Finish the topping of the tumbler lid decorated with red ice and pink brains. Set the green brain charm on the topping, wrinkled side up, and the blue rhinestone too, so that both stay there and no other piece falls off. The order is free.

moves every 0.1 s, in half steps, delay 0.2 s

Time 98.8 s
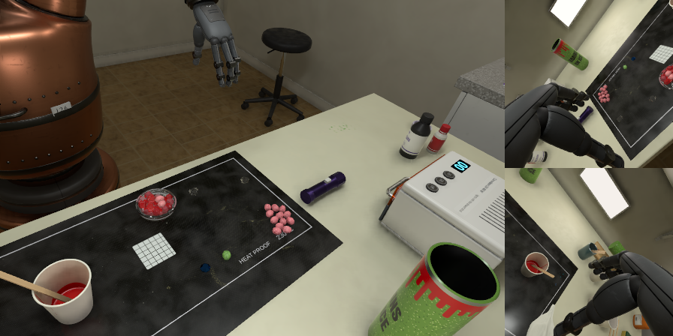C540 R418557319500600499563500422081t513490603i518589604m503590605r489590602e345466366 L487571401500600500438500578080t513510603i518411604m503411605r489410602e444465458

hold
Lm500501500
Li498500500m500516499r500509501
Li496500500m500537488r500536496
Li496500500m501547468r502554473
Li497500500m502535463r502544457
Lr502520462
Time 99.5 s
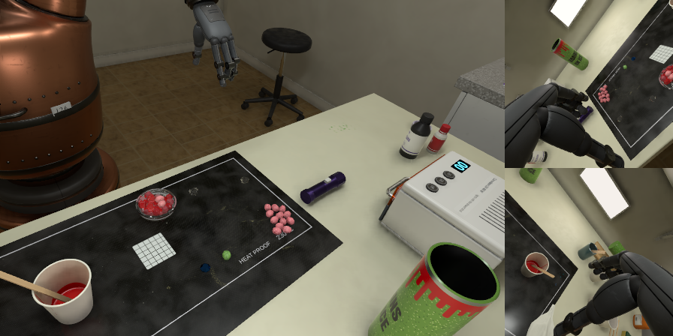C540 R418557319500600499563500422081t513490603i518589604m503590605r489590602e345466366 L487571401500600500438500578073t513510603i515411604m503439599r489435602e444465458

hold
Lm500501494r500501494
Lt500499500i500501500m500500496r500499496
L503508490500492500500t500492501i500509500
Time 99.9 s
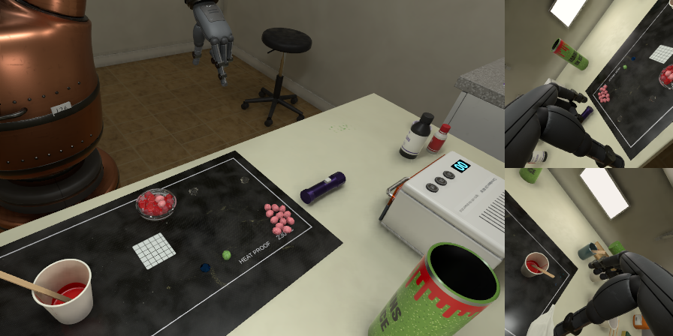C540 R418557319500600499563500422081t513490603i518589604m503590605r489590602e345466366 L487571401500600500438500578060t513511603i513411604m505464566r491467559e444465458

L508520471498480500500t500488496i500514493
L512536449498472500500t500486490i500515487
L518550430498468498500t500488487i500511488
L521558420498468498500t500489490i500510493
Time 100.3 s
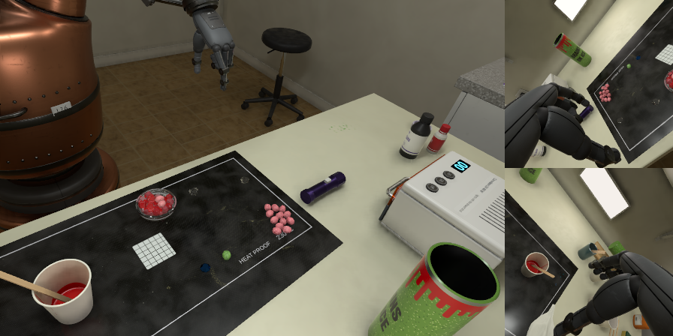C540 R418558319500600499563500422081t513490603i518589604m503590605r489590602e345466366 L488574396500600499431501572043t513500603i513425601m505464563r491466556e444465453

L523562414498470498500t501489495i501510498
L523562414498470498500t501489498i501510500
L521562414496470498500t501495499i501505500
L521562414496470500500i500504500
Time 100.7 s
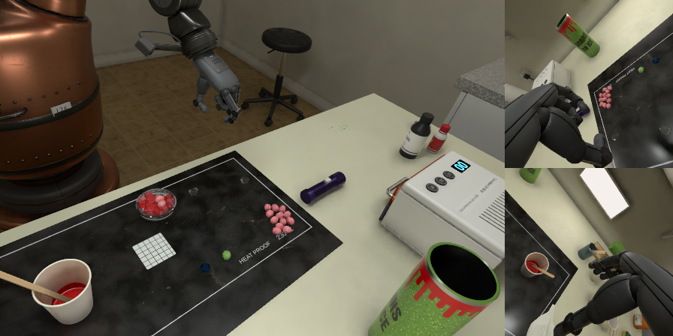C540 R418558319500600499563500422081t513490603i518589604m503590605r489590602e345466366 L493587379500600498416502554022t514486591i514438591m505464563r491466556e443475427

L523562414498468500500i500502500
L523560412498468498500t500499500
L522560408496470498500t500496500e408662405
L523560412494472499500t499500500i500501500e433674439
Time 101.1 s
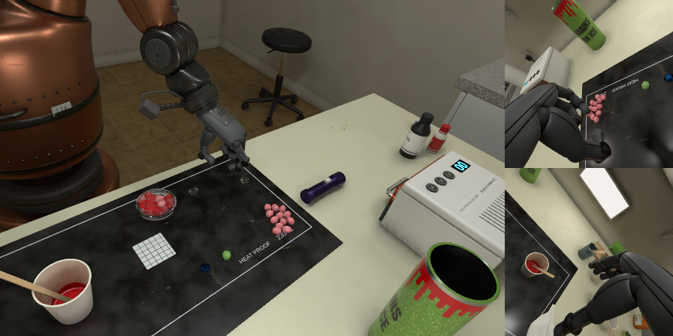C540 R418558319500600499563500422081t513490603i518589604m503590605r489590602e345466366 L497601360500600496406502533016t514482590i514443592m505464563r491466556e432495401

R500498502e500500500 L521564418496470498500t500495499i501506498m500500498r500500498e468676473
L512560431496470498500t500498500i500501500m500500499r500501500e498652498
L506554453496470500500t501495499i501504499m500500499r500500499
L502538474496478500500t500500501i499497501m500500501r500500501
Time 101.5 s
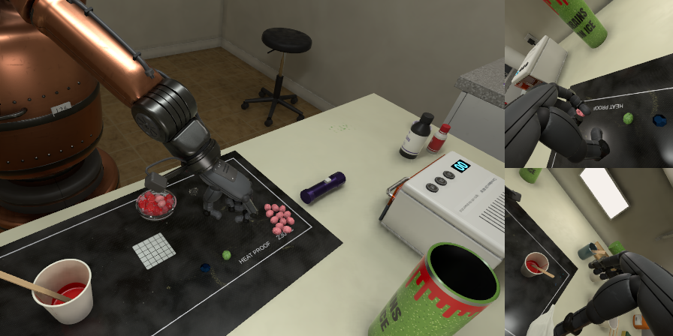C540 R418557319500600499563500422081t513490603i518589604m503590605r489590602e345466366 L502614342502600494401502511011t514479590i515446591m505464562r491466555e418532387

hold
hold
Lt500501500i500499500
L500500500500500500500
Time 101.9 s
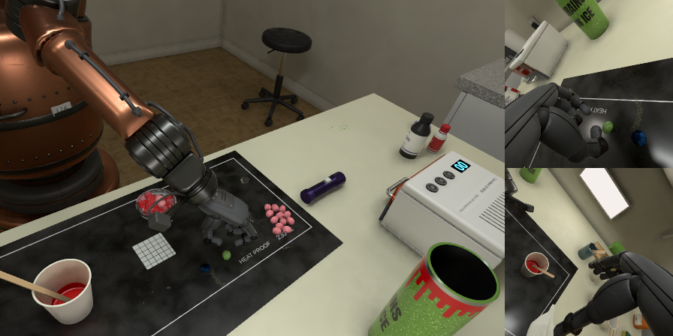C540 R418557319500600499563500422081t513490603i518589604m503590605r489590602e345466366 L502621337503600493400503499011t514478591i514444592m505464562r491466556e422548389

hold
hold
L500502500500498500500
L500508500
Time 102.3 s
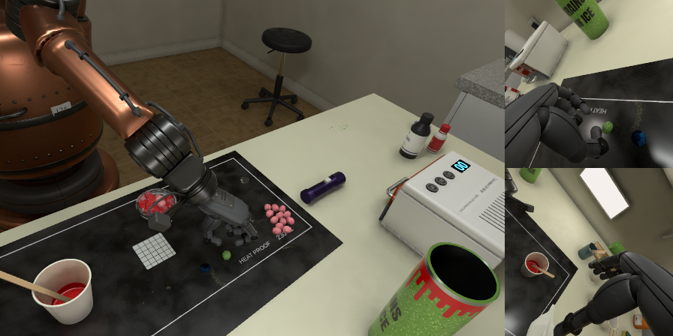C540 R418558319500600499563500422081t513490603i518589604m503590605r489590602e345466366 L502621337503600493400503499012t514478591i514444591m505464562r491466556e422548389

L498510502
L498510502500498500500
L498510500
L500510500
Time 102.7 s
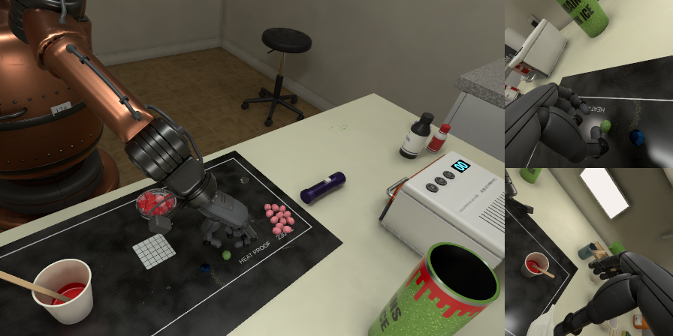C540 R418558319500600499563500422081t513490603i518589604m503590605r489590602e345466366 L502623337503600493400503497012t514478591i514444591m505464562r491466556e423550390

L500510502500498500500
L498510502
L498510500500498500500
L500508500
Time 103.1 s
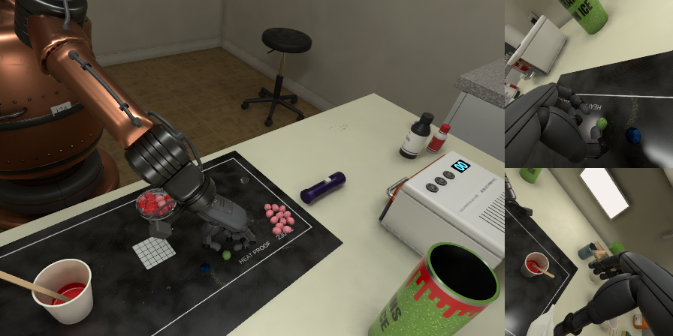C540 R418558319500600499563500422081t513490603i518589604m503590605r489590602e345466366 L502625337503600493400503496012t514478591i514444591m505464562r491466556e424552391

L500510500
L500510500
L498510500
L498510500
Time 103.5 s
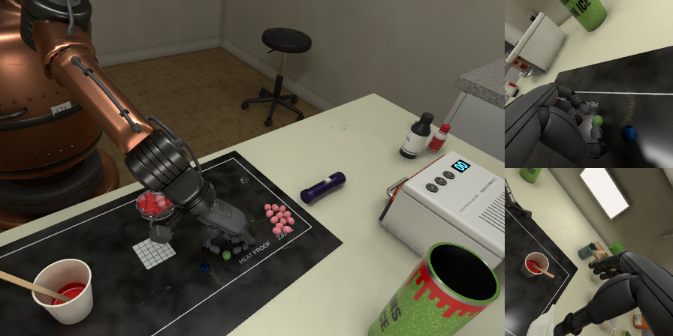C540 R418557319500600499563500422081t513490603i518589604m503590605r489590602e345466366 L502627337503600493400503495012t514478591i514444591m505464562r491466556e425554392

L500510502
L502510502
L500508500
L500498500
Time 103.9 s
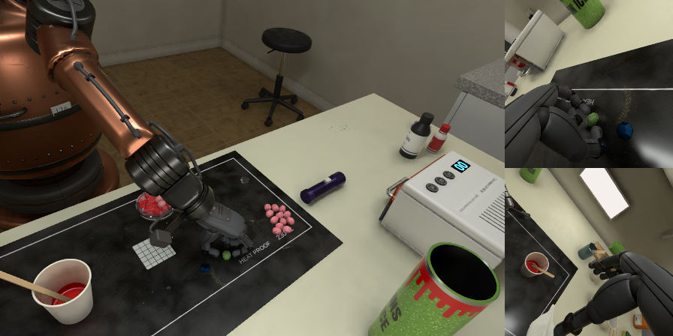C540 R418557319500600499563500422081t513490603i518589604m503590605r489590602e345466366 L502630337503600493400503495012t514478590i514444591m505464562r491466556e426555393

hold
hold
hold
hold
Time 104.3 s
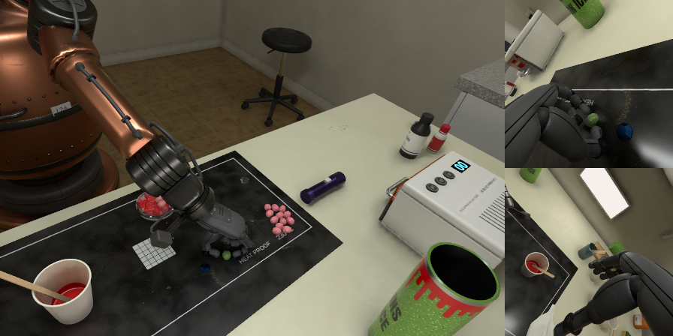C540 R418558319500600499563500422081t513490603i518589604m503590605r489590602e345466366 L502629337503600493400503495012t514478590i514443591m505464562r491466556e426555393

hold
L500500500500498498500t500495500i500505500
hold
Li501505500
Li501505500
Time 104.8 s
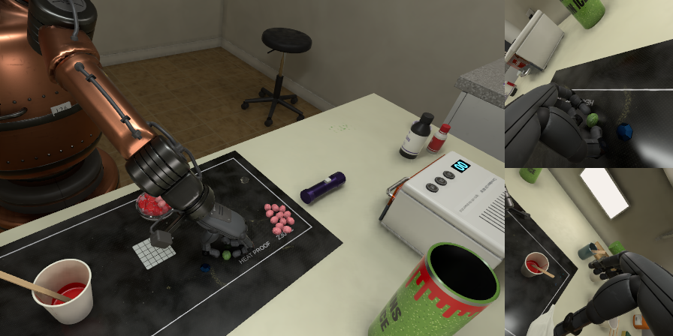C540 R418557319500600499563500422081t513490603i518589604m503590605r489590602e345466366 L502629337504600493400503495011t514477591i514444592m505464562r491466556e426555393

Li501505500
Lt500498500i500503500
Lt501501499i500501499
Lt501499498i500502498m500500498r500500498
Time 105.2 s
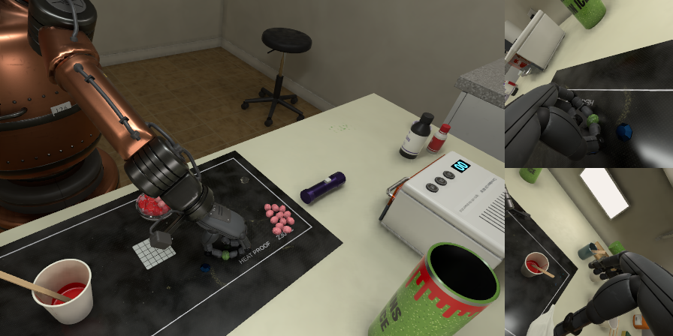C540 R418557319500600499563500422081t513490603i518589604m503590605r489590602e345466366 L502629337504600493400504494004t514474591i516451592m505464562r491466556e426555393

Lm500500497
L498494500t500497499i500503499r500500497
L498486500m500500497
L500478500m500500497r500500498
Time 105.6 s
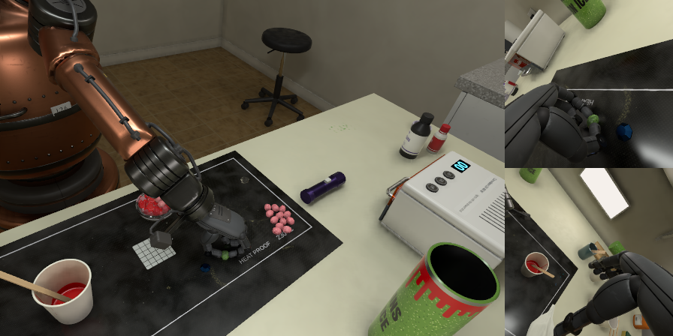C540 R418558319500600499563500422081t513490603i518589604m503590605r489590602e345466366 L502630337504600493400503494003t515474589i515451591m505464560r491466554e426555392

L500470502500504500500i501503499r500500498
L493458507500516500500t500497500m500500498r500500498
L483454515500530500500t500497499r500499498
L470454529500536500500
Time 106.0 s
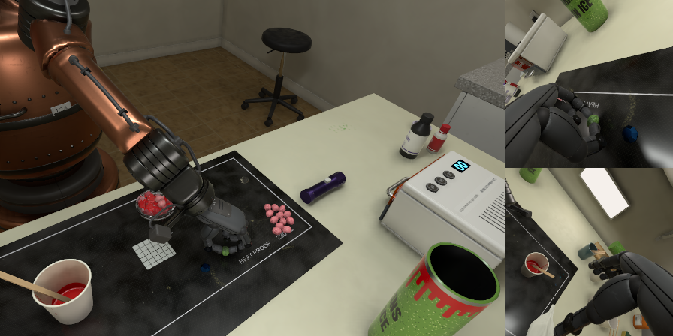C540 R418558319500600499563500422081t513490603i518589604m503590605r489590602e345466366 L502625337504600493400503496003t515474590i515452591m505464557r491466552e423552391

L459462542502538500500
L450472546502538500500
L444476549504538500500
L442478547504538502500
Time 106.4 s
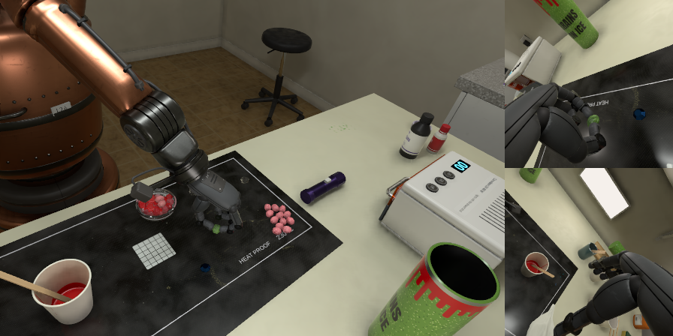C540 R418558319500600499563500422081t513490603i518589604m503590605r489590602e345466366 L495615344501600492403503524003t514473590i516452592m505464556r491465550e419521388

L442480545502540502500
L443482543500540502500
L445486543500538502500
L451496540500538502500
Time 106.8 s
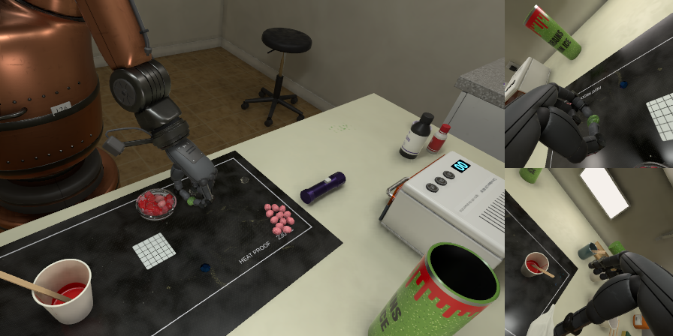C540 R418558319500600499563500422081t513490603i518589604m503590605r489590602e345466366 L482611353500600493414503551003t514473590i516452592m505464556r491465550e436499401

L457506534500538502500
L470516525500538502500
L481522516500536502500
L491516509498522502500
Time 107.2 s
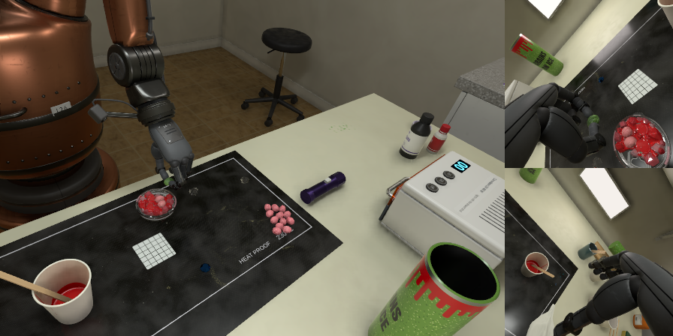C540 R418557319500600499563500422081t513490603i518589604m503590605r489590602e345466366 L473610360498600493429503571003t514473590i516452592m505464556r491465550e444495409

hold
hold
L502498500500500500500
L502502500
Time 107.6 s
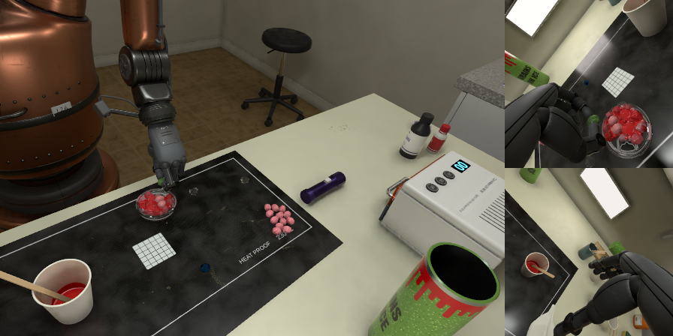C540 R418557319500600499563500422081t513490603i518589604m503590605r489590602e345466366 L470613362496600493442503581003t514473590i516452592m505464556r491465550e451497414

L502512500
L500524500
L500528500
L500528498
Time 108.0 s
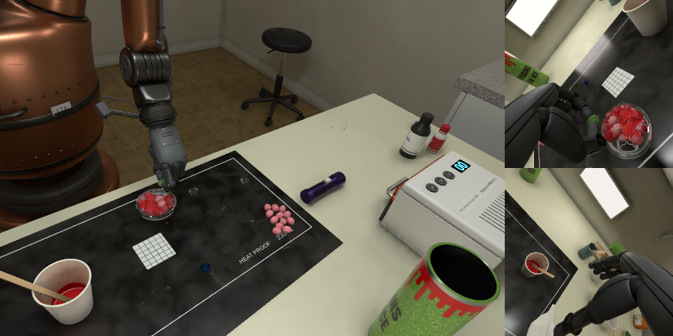C540 R418557319500600499563500422081t513490603i518589604m503590605r489590602e345466366 L471614362496600493442504581003t514473590i516452592m505464556r491465550e452499413

L500524498
L500520500
L500514500
L500510500
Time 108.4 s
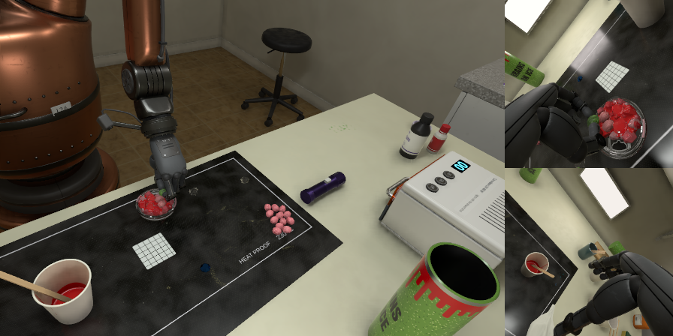C540 R418557319500600499563500422081t513490603i518589604m503590605r489590602e345466366 L471620362496600493442503581003t514473590i516452592m505464556r491465550e453503412

Lt501497499i500504498
hold
hold
Lt500498499i500502499
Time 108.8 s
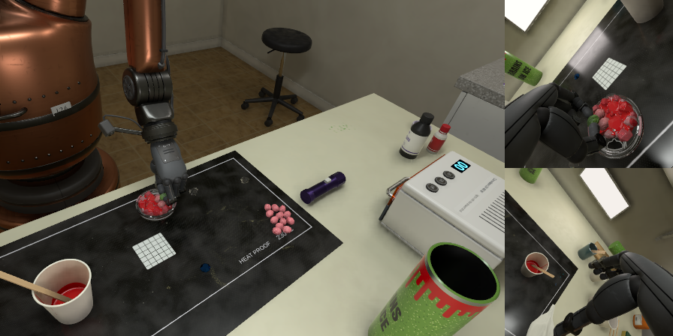C540 R418557319500600499563500422081t513490603i518589604m503590605r489590602e345466366 L471622362496600493442503581003t515473590i516452592m505464556r491465550e454506411

Lt499500500i501500500
Lt499502500i500498500
Lt500505501i500495500
Lt500507501i499492500m500500502r500500501
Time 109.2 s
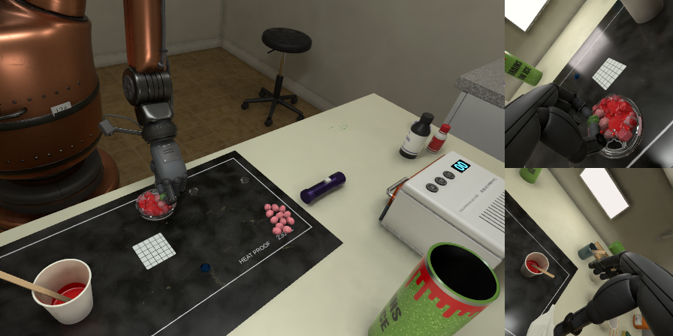C540 R418557319500600499563500422081t513490603i518589604m503590605r489590602e345466366 L471622362496600493442503581004t514474590i516451592m505464556r491465550e454505411

Lt500503500m500500504r500501503
Lm500500505r500501504
Lt500498500r500501504
Lt500499500m500500502
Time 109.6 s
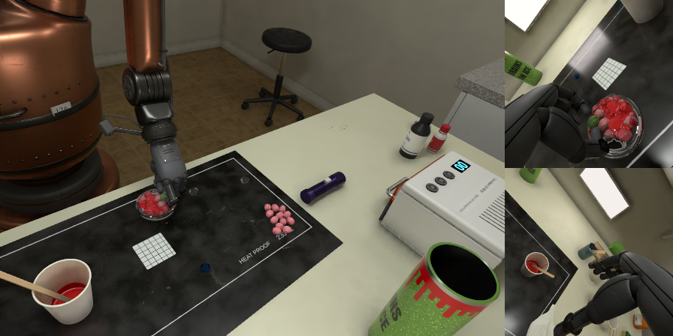C540 R418557319500600499563500422081t513490603i518589604m503590605r489590602e345466366 L471622362496600493442503581013t514480591i515444592m505464559r491466552e454505411

Lm500500501
L500496500r500500501
L500490500
L500478500m500500501
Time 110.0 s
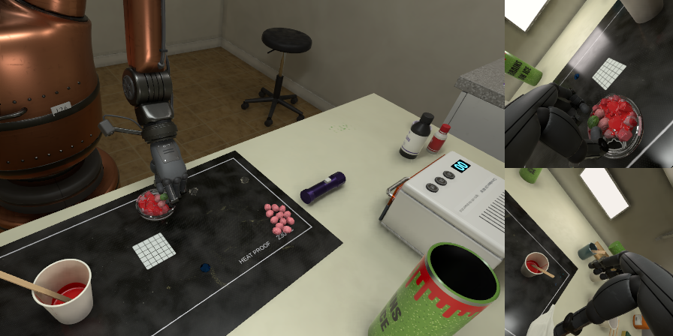C540 R418558319500600499563500422081t513490603i518589604m503590605r489590602e345466366 L471622362496600493442503581012t514478591i515443592m505464562r491466555e454505411

L504460496
L518456474
L538464445
L554482421
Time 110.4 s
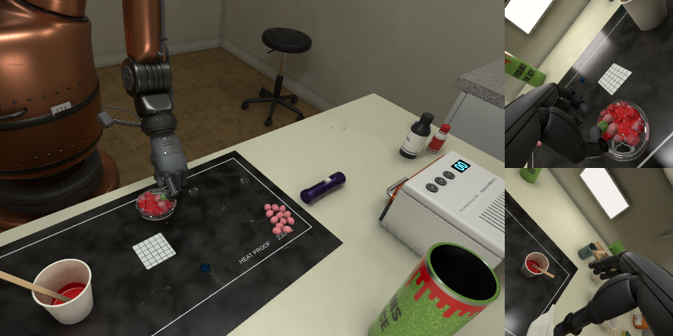C540 R418557319500600499563500422081t513490603i518589604m503590605r489590602e345466366 L472616361496600493442504581012t514478591i515443592m505464563r491466555e453501412

L563500410
L563514409
L559522413
L548528426
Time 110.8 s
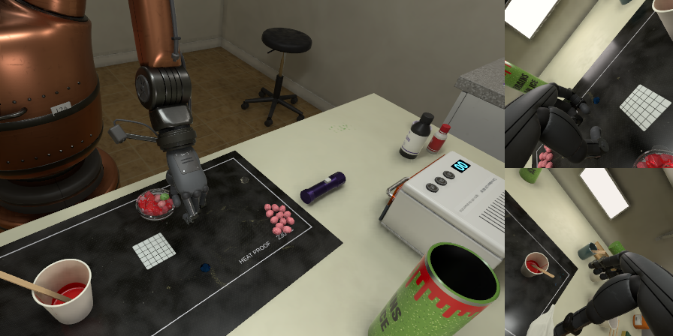C540 R418558319500600499563500422081t513490603i518589604m503590605r489590602e345466366 L485614342496600493442503581012t514478591i515443592m505464563r491466555e452509408

L534534449
L520530470
L509514489
L502502498
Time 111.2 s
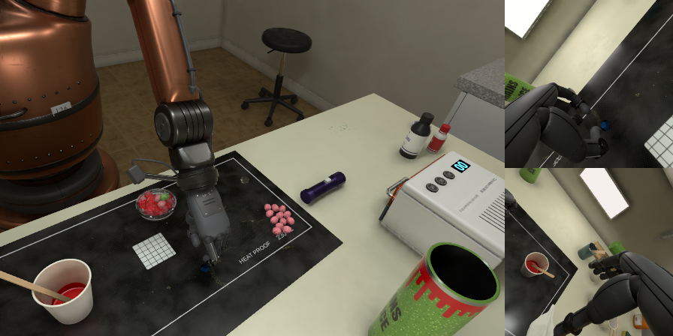C540 R418558319500600499563500422081t513490603i518589604m503590605r489590602e345466366 L493620330496600494442503581012t514478591i515443592m505464563r491466555e452523404

hold
hold
L500502500
L500506500
L500510502
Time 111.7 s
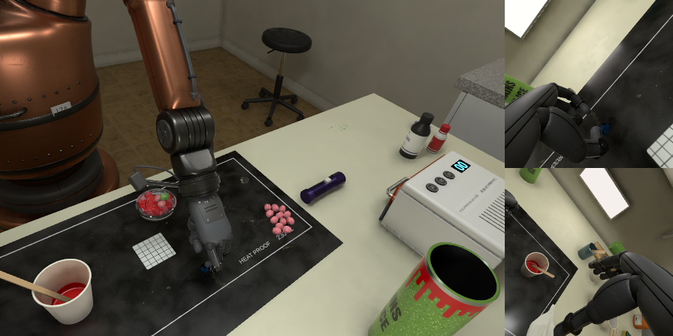C540 R418557319500600499563500422081t513490603i518589604m503590605r489590602e345466366 L493621329496600493442503581012t514478591i515443592m505464563r491466555e452527403

L502510502
L502510500
L500510500
L500510500
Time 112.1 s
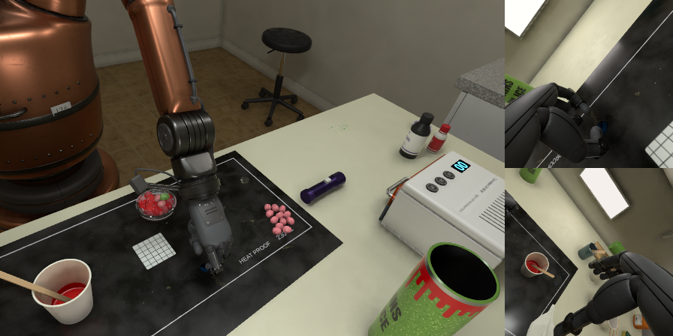C540 R418557319500600499563500422081t513490603i518589604m503590605r489590602e345466366 L494623329496600493442503581012t514478591i515443592m505464563r491466555e452529403

L500510500
L500510500
L500510500
L500510500
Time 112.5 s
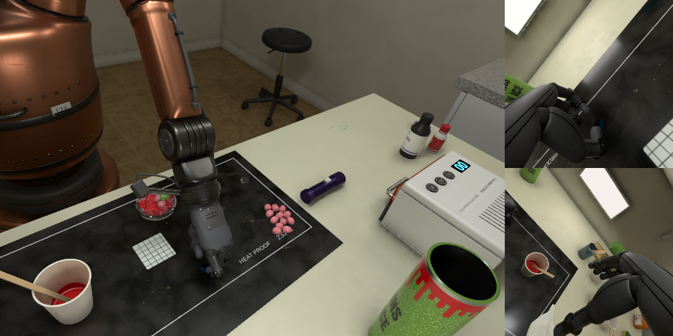C540 R418557319500600499563500422081t513490603i518589604m503590605r489590602e345466366 L494625329496600493442503581012t514478591i515443592m505464563r491466555e452531403

L500510502
L500510502
L500510500
L500510500
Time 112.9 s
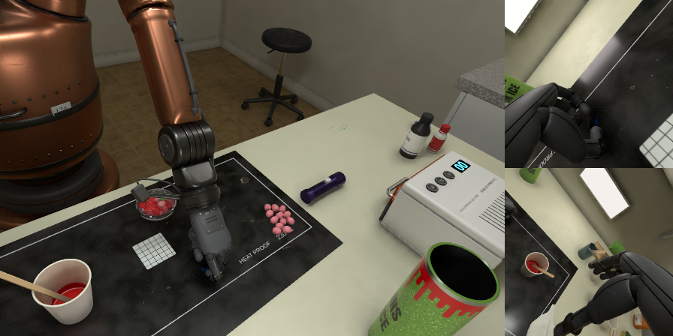C540 R418557319500600499563500422081t513490603i518589604m503590605r489590602e345466366 L494628329496600493442503581012t514478591i515443592m505464563r491466555e452533403

L500500500
hold
hold
Lt501499500
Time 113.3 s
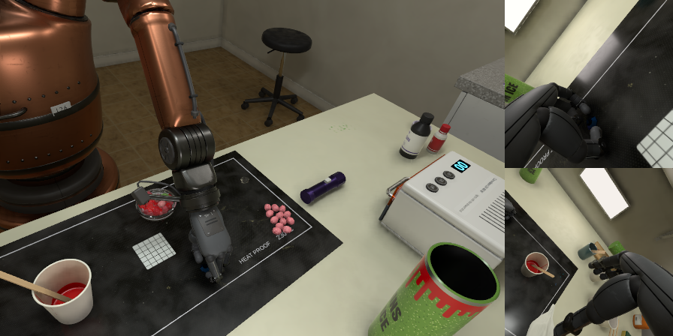C540 R418557319500600499563500422081t513490603i518589604m503590605r489590602e345466366 L494629329496600493442503581012t514478590i515443592m505464563r491466555e452534403

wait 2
L500500500500502500500t501498500i500503500
L500502500t500495500i500505500
L500502500500502500500i500505500
Li501505500
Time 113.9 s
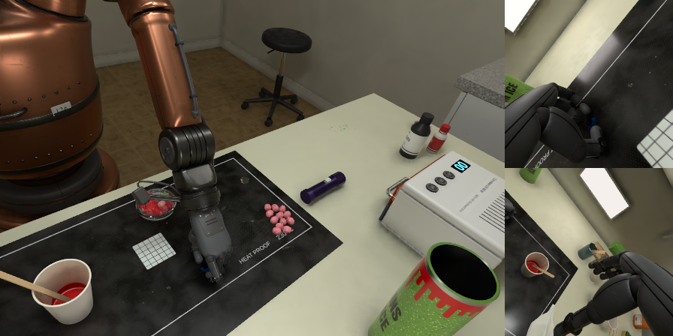C540 R418557319500600499563500422081t513490603i518589604m503590605r489590602e345466366 L494629329496600493443503582011t515477590i515444592m505464563r491466555e452535404

Li501505500
Lt500501500i500503500
Lt500500499i500502498m500500499
Lt500498498i500504497m500500497r500500497
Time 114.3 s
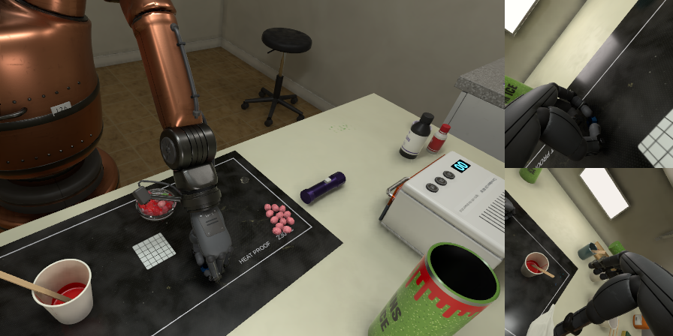C540 R418557319500600499563500422081t513490603i518589604m503590605r489590602e345466366 L494629329496600493443503582006t514474591i515448592m505464563r491466555e452535404

L498500502
L498494502t501497499i501505498m500500497
L500488500m500500497r500500498
L500472500500500500500t500496499r500500498
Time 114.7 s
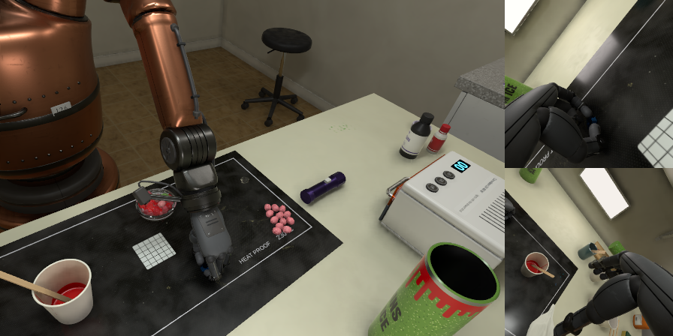C540 R418557319500600499563500422081t513490603i518589604m503590605r489590602e345466366 L494629329496600493443503582006t514475590i515449591m505464560r491466553e452535404

L496458504
L486448521m500500497r500500498
L471444541
L459448558
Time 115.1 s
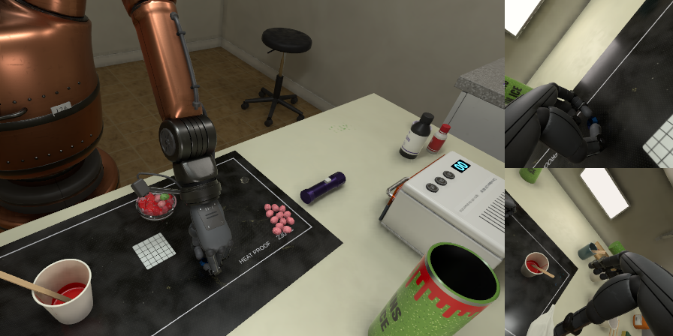C540 R418558319500600499563500422081t513490603i518589604m503590605r489590602e345466366 L493624330496600493443503582006t515475591i515449592m505464557r491466551e453529404

L451454568m500499499r500499499
L448464573
L446472573
L446482571
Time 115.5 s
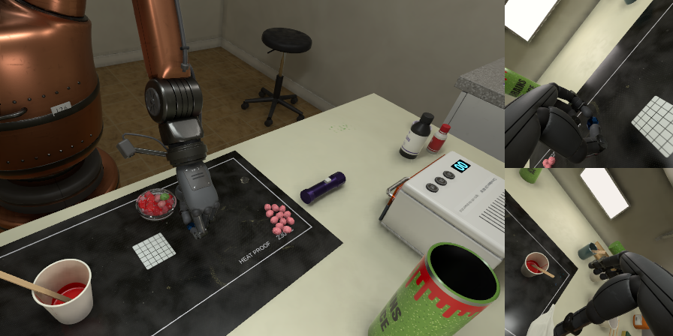C540 R418558319500600499563500422081t513490603i518589604m503590605r489590602e345466366 L484612343496600493443504582006t514475591i515449591m505463555r491466549e452504410

L451494566i500504499r500499499
L464510549
L477522532
L489518515
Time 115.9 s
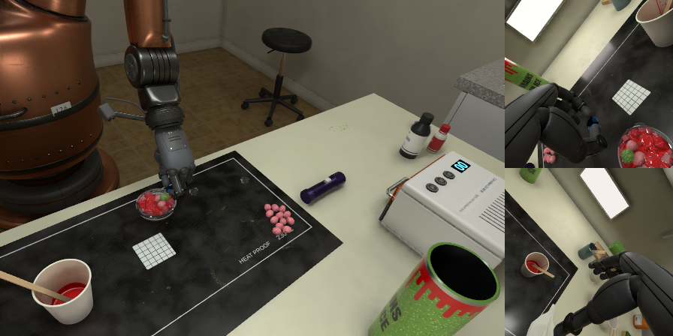C540 R418557319500600499563500422081t513490603i518589604m503590605r489590602e345466366 L473609357496600493443504582006t514475591i515449592m505463554r491465548e451496414

hold
hold
hold
L492510495
L485520491
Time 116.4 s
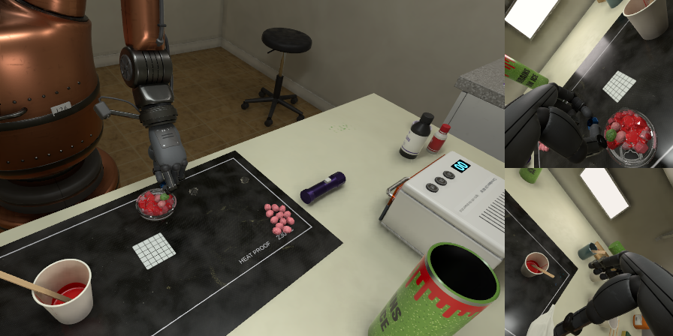C540 R418557319500600499563500422081t513490603i518589604m503590605r489590602e345466366 L471612360496600493443503582006t514475591i515449592m505463554r491464548e451497414

L483526489
L485526489
L489526493
L494522497
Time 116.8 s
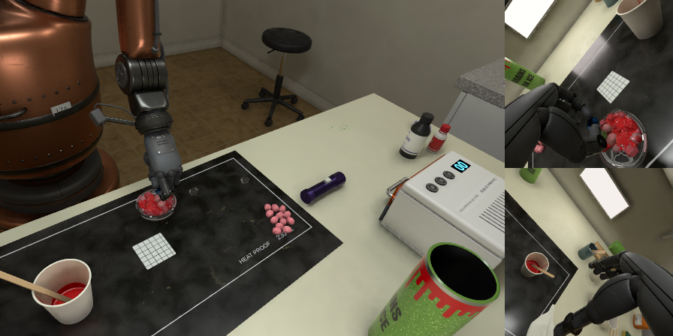C540 R418557319500600499563500422081t513490603i518589604m503590605r489590602e345466366 L468617358496600494443503582006t514475591i515449592m505463554r491464548e450502410

L498518500
L498512500
hold
L500500500
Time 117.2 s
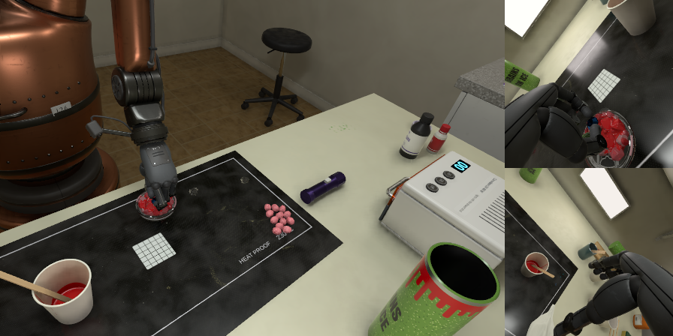C540 R418557319500600499563500422081t513490603i518589604m503590605r489590602e345466366 L467621357496600493443503582006t514475591i515449592m505463554r491464548e450505408

hold
hold
Lt501497498i501503498
Lt500499499i500501499
Lt500501500i500499500
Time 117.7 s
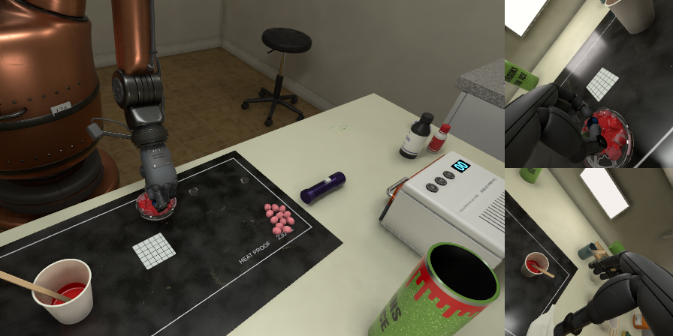C540 R418557319500600499563500422081t513490603i518589604m503590605r489590602e345466366 L467622357496600493443503582006t514475591i515449592m505463554r491464548e450505408

Lt499504501i499497500
Lt499505500i499495500
Lt500502500i500494500m500501503r500501503
Li500497500m500500505r500501504
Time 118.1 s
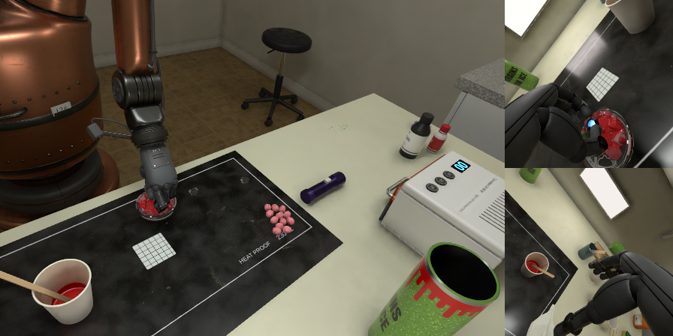C540 R418557319500600499563500422081t513490603i518589604m503590605r489590602e345466366 L467622357496600493443503582011t514478591i515446592m505463554r491464548e450505408

Lm500501506r500501505
Lm500500505r500501504
Lr500501503
hold
